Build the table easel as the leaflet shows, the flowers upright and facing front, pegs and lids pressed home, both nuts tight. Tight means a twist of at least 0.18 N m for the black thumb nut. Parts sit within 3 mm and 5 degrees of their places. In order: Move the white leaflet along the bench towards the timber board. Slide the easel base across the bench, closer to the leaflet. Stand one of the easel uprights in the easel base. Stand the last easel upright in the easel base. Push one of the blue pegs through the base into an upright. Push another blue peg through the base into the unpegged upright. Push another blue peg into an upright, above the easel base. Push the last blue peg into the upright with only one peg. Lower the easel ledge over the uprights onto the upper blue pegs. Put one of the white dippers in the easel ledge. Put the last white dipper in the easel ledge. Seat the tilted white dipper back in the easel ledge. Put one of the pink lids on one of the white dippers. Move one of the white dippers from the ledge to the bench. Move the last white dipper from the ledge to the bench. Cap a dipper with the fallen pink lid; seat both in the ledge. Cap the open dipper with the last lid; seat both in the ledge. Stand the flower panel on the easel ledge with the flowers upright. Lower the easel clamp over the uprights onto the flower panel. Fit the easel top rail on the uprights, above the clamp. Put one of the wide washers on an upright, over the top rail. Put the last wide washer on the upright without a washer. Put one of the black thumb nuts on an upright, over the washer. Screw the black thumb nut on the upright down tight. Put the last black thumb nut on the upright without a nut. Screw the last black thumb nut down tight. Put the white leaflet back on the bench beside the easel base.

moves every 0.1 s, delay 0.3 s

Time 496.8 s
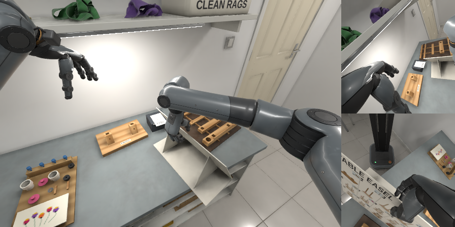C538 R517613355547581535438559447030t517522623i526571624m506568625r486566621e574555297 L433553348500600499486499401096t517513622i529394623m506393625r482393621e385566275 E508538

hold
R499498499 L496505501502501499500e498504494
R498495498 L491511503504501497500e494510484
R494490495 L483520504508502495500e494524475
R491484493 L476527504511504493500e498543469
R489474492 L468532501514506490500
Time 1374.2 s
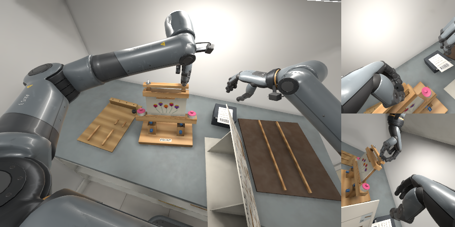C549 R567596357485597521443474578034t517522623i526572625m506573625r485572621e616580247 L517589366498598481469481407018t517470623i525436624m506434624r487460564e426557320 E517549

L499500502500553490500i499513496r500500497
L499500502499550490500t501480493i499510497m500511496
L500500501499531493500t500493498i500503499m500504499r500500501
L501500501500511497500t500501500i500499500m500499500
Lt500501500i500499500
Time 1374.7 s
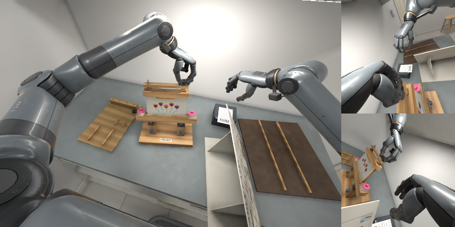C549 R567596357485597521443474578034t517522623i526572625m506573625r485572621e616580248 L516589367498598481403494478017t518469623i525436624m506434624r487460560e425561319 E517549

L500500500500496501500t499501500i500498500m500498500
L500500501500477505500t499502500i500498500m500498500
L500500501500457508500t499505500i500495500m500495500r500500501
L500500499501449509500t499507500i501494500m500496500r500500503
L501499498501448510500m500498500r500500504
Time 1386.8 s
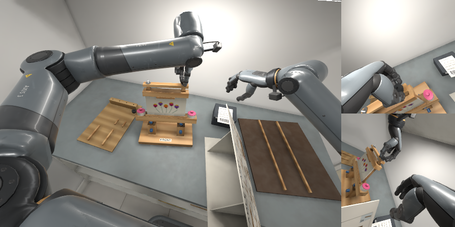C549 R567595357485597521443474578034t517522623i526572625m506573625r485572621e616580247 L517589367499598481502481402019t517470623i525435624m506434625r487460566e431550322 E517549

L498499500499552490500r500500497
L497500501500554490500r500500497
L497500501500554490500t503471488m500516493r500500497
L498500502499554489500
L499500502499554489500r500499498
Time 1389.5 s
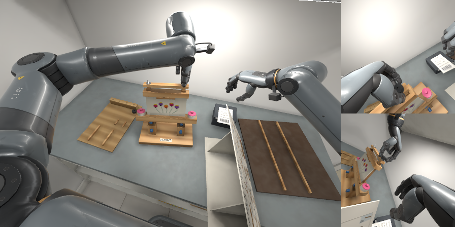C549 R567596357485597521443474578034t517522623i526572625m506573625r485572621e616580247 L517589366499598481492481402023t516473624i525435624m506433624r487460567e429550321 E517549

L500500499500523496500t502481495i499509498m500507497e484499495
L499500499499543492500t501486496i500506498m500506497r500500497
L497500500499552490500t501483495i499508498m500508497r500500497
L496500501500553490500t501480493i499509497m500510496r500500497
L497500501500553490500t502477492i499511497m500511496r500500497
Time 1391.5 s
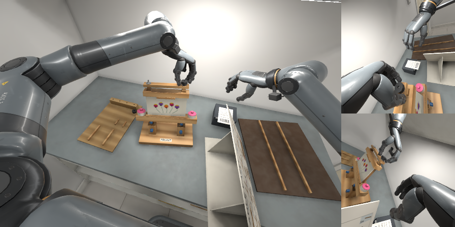C549 R567596357485597521443474578034t517522623i526572625m506573625r485572621e617580248 L516589367498598481423486437033t517478623i526428624m506428624r487460564e420551317 E517549

L501499500500469506500t501493498i500503499m500503499r500500499
L501500500500489503500t502484495i500505498m500505497r500500497
Lt503473490i499510496m500511495
L499499500500504500500t503474490i499511497m500513495r500500497
L498499500500522496500t503474489i499512496m500515494r500500497
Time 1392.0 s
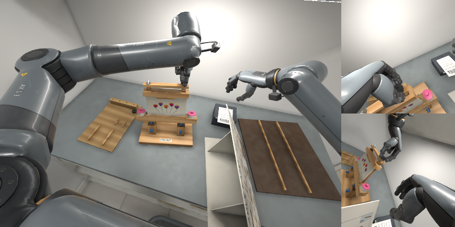C549 R567596357485597521443474578034t517522623i526572625m506573625r485572621e616580247 L517589366500598481501481402021t517472623i525435624m506433624r487460566e430548322 E517549

L498500501499542492500t503474490i499513496m500516494r500500497e471501490
L497500501499552490500r500500497
L497500501500554490500r500500497
L498500502500554489500
L498500502499554489500t502473489r500499498
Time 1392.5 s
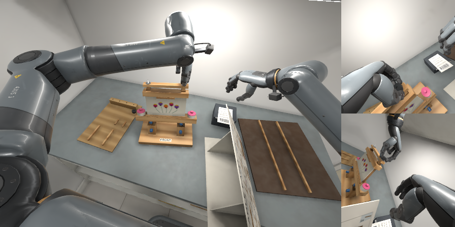C549 R567596357485597521443474578034t517522623i526572625m506573625r485572621e616580248 L517589366498598480470481407017t517468622i525436623m506434623r487460561e424549320 E517549

L498500502499554489500
L499501502499550490500
L500501502500532493500r500499499
L501500501500512497500
hold
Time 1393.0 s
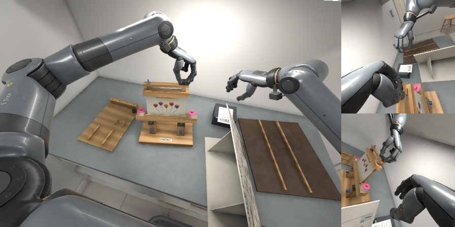C549 R567595357485597521443474578034t517522623i526572625m506573625r485572621e616580248 L516589366498598481403494478017t518469623i525436624m506434624r487459558e423554319 E517549

hold
hold
Lt501479493i499509498m500511496
L500500501500499500500t500493498i500503499m500504499
Lt500501500i500499500m500499500
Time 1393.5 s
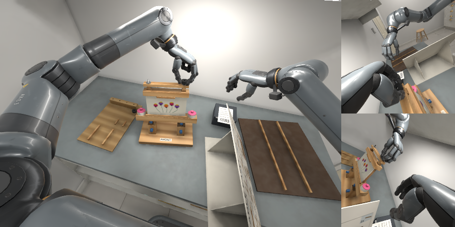C549 R567595357485597521443474578034t517522623i526572625m506573625r485572621e617580248 L516589366499598481400500506017t518469623i525436624m506434624r487458557e428556321 E517549

L500501501500496501500t500501500
L500501502500477504500t500501500i500499500m500499500
L500500501500457508500t500502500i500498500m500498500e474487490
L500499499500449510500t499506500i500495500m500495500r500501502
L501499499501448509500t499507500i501494500r500501505
L503500499501447509500i501494500m500498500r500501505
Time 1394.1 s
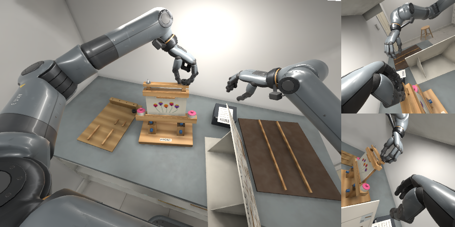C549 R567595357485597521443474578034t517522623i526572625m506573625r485572621e616580247 L516589367498598481401497490022t518471623i525434624m506433624r487458557e425555319 E517549

L503500499500447509500t499497500i500501500m500503500r500501508
L503500500500447510500t500491500i499509500m500509500
L502500500501450510500t500490500i499510500m500510500e531493513
L501500500501469506500t500497500i499509500m500505500
L500500500500489502500t501501500i500499500m500500499
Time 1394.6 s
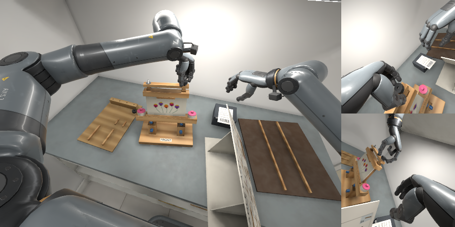C549 R567596357485597521443474578034t517522623i526572625m506573625r485572621e616580247 L517589366499598480455482412033t517477623i526427624m506429624r487459563e422549318 E517549

Lt502488497i500503499m500505498r500500498
L499500499500504500500t503475492i499508497m500510496r500500497
L499500500500522497500t504469488i499514496m500515494
L499500500499542492500i499514495r500500497
L498500500499552490500t504470488i499516495m500515494r500500497
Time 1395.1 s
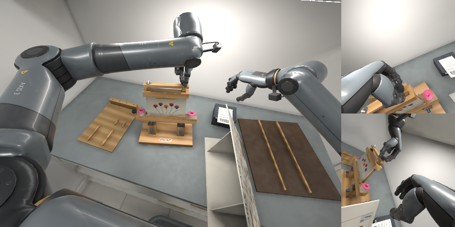C549 R567596357485597521443474578034t517522623i526572625m506573625r485572621e616580247 L517589367499598481502481402021t517473623i525434624m506435624r487460567e430547322 E517549

L498500501499554490500r500500497
L498500501499553490500r500500497
L499500501499552490500t503471488r500500497
L499500501499552490500
L499500500499550490500t502476491i499513496m500512495
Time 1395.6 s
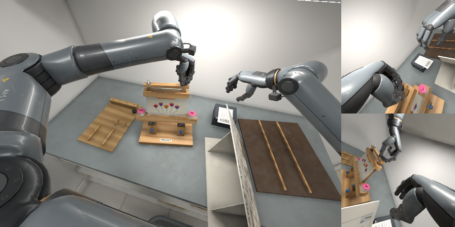C549 R567596357485597521443474578034t517522623i526572625m506573625r485572621e617580247 L517589366498598481434484427018t517470623i525434624m506437624r487460562e421550318 E517549

L500500500499533492500t501491498i500505499m500505499e519505507
L500500500499513497500t500501500i500499500m500499500r500500501
L500500499500502500500t500501500i500499500
L500500499500497501500t499501500i500498500m500498500
L500500500500479504500t500501500i500498500m500498500
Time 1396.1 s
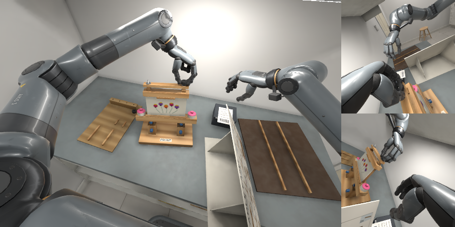C549 R567596357485597521443474578034t517522623i526572625m506573625r485572621e616580247 L516589367499598481400500503018t518470623i525434625m506437625r487460559e427555320 E517549

L500500500500459508500t500505500i500495500m500494500r500500501
L500499498501450509500t500507500m500494500r500500504
L501498498501449509500t499505500r500500505
L503499498501449509500r500500505
L504500499501448510500t500497500i500502500m500502500r500500504
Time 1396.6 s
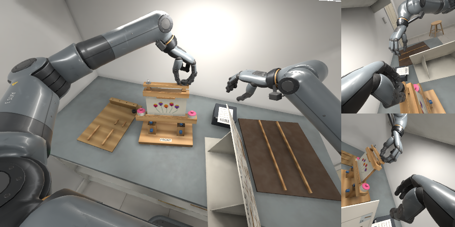C549 R567596357485597521443474578034t517522623i526572625m506573625r485572621e616580247 L516589367498598480404493474026t518474623i526430625m506433625r487460560e422552318 E517549

L503500501501447510500t500491500i499508500m500508500
L502500501501448510500t500494500i499506500m500503500e530491512
Re501498499 L501499500501465507500t501490498i500505499m500505498r500500499
L501499500500486503500t500502500i500501500m500504500r500499500
L500500500500497501500t501495499i500504499m500504499
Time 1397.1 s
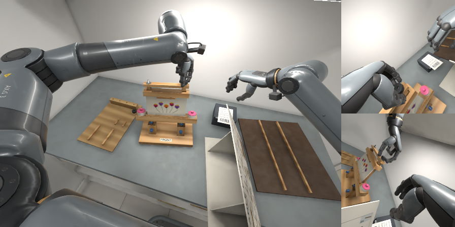C549 R567595357485597521443474578034t517522623i526572625m506573625r485572621e616580247 L517589366499598480470481406028t517475623i526430625m506431625r487460567e424547319 E517549

L499500500500501500500t502483495i499510497m500509497r500500498
L499500500500518497500t503474491i499512496m500510495r500500497
L499499499499540493500t502478493i499510497m500509496
L498499499499551490500t502476492i499512497m500509496r500500497
L497499500500554489500t503474491i499514496m500511496r500500497
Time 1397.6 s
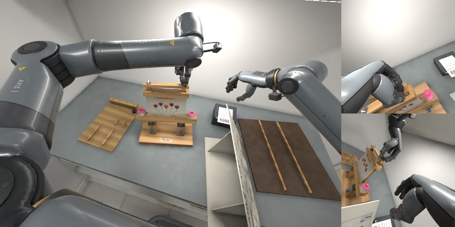C549 R567596357485597521443474578034t517522623i526572625m506573625r485572621e617580247 L517589366499598481502481402020t517472623i525435624m506435624r487459566e431545322 E517549

L497500501500553489500t503471489i499516495m500512495
L499500502499552490500m500513494r500500497
L499500501499552490500
L499500501499552490500r500499497
L500500501499538492500
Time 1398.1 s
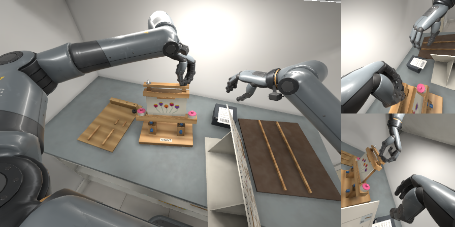C549 R567596357485597521443474578034t517522623i526572625m506573625r485572621e617580247 L516589366498598481423487438018t517470623i525435625m506436624r487459561e419549317 E517549

L501500500500517496500
L500500499500504499500r500499498
Lt503473489m500512495
L500500500t502480493i499512496m500509497
Lt501483494i499511497m500507497
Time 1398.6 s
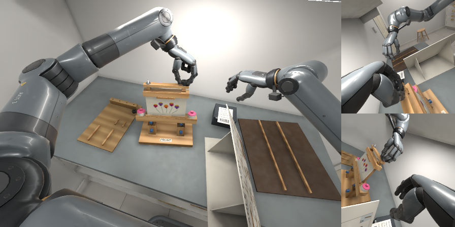C549 R567596357485597521443474578034t517522623i526572625m506573625r485572621e617580247 L516589366499598481400500505018t517470623i525435625m506436624r487458558e428554320 E517549

Lt500492498i500505499m500504499
Lt500499500i500499500m500500499
Lt500501500m500499500
L500500500500499500500t500501500i500498500m500499500
L500500500500483503500t500501500i500498500m500498500
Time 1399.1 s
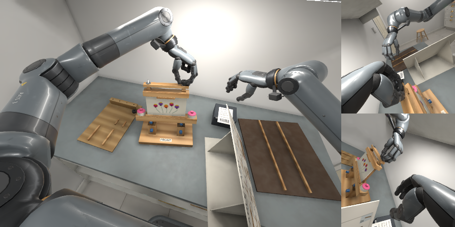C549 R567596357485597521443474578034t517522623i526572625m506573625r485572621e617580247 L516589367499598481400500506020t517471623i525434625m506435624r486457556e428554321 E517549

L500500500501462508500t500503500i500496500m500496500
L500499499501451509500t500507500i500495500m500494500r500501505e477482491
L501498498501449509500t500506500
L502499498501449509500t500503500i500499500r500501505
L503499499501448509500t500499500i500501500m500500501r500501507
L503500500500447509500t500492500i499507500m500506500
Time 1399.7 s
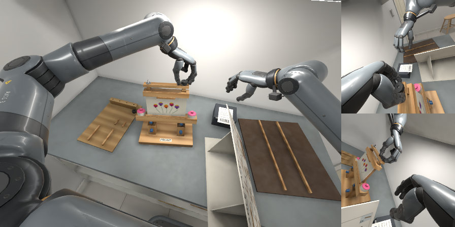C549 R567595357485597521443474578034t517522623i526572625m506573625r485572621e617579247 L516589367498598481409490460029t517476623i526429625m506431624r487458557e421550318 E517549

L502500501500447510500t500492500i499508500m500508500
L501500500501461508500t501491499i500505499m500504499r500501500e527493510
L501499500501482504500t500499500i500501500m500502500r500501500
Lt501492498i500506499m500504499r500500499
L499500500t503481494i499512497m500511496r500500498
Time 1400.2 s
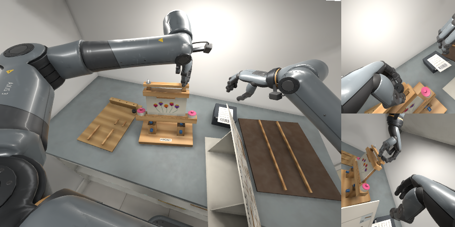C549 R567595357485597521443474578034t517522623i526572625m506573625r485572621e617579247 L517589366499598480486480403023t517473623i525433625m506433625r487459567e427545320 E517549

L499500500500514498500t504470488i499517494m500515493r500500497
L499500500499536494500r500500497
L498500499499550491500t504470488i499517494m500514494r500500497
L497499500500553489500r500500497
L497500501500553489500r500500497
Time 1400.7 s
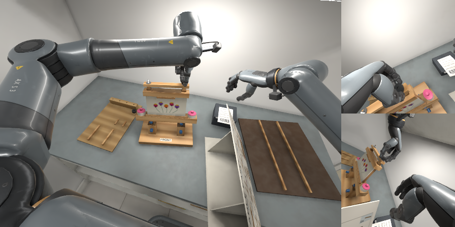C549 R567595357485597521443474578034t517522623i526572625m506573625r485572621e617579247 L517589366499598481494481402018t517471623i525435625m506436624r487460564e429544321 E517549

L499500501499552490500
L499500501499552490500t503471488r500499497
L499500501499553490500
L500500501500542491500t501485496i499509498m500507498r500500499e525510510
L500500500500520495500t500501500i500501500m500501500r500501502
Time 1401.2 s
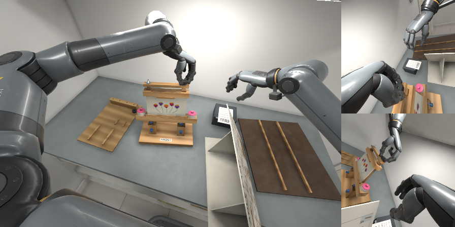C549 R567595357485597521443474578034t517522623i526572625m506573625r485572621e617579247 L516589366498598481414489451017t517470623i525435624m506437624r487460560e420549317 E517549

Li500499500m500499500
Lt500501500i500499500m500498500
L500500500500488503500t500501500i500498500m500498500
L500500500500466507500t500502500i500498500m500497500
L500500499500452509500t499506500i501494500m500494500r500500502
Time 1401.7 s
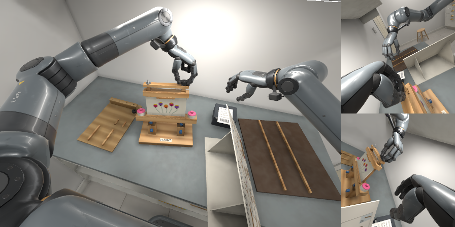C549 R567596357485597521443474578034t517522623i526572625m506573625r485572621e617580247 L516589367499598481400500505021t518472623i525434625m506436624r487460560e427553320 E517549

L501499498501449509500i500495500r500500504
L503498498501449509500i500497500r500500505e494484497
L503499499501448509500r500500504
L503500500501447510500t500494500i499507499m500505500r500500503
L503500500501447510500t500489500i499511499m500511500
